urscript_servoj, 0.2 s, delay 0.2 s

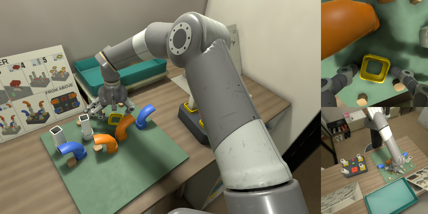R joints -25 59 26 73 -44 63 -69, 572 437 37, 0 0 -100, -31 95 0, 71, tips 0 -48 176, 30 125 157, 0 46 178, -30 125 157. Torso joints 843. Camera -29 191 706, 73 6 -69, 16 -98 8
servoj([-0.4386, 1.0304, 0.4510, 1.2779, -0.7736, 1.0965, -1.2082])
rq_move(137)
set_thumb([0.000, -0.048, 0.176])
set_index([0.030, 0.125, 0.157])
set_middle([0.000, 0.046, 0.178])
set_ring([-0.030, 0.125, 0.157])
set_torso([0.843])

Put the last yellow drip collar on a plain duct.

rq_move(166)
set_thumb([0.000, -0.039, 0.176])
set_middle([0.000, 0.036, 0.178])
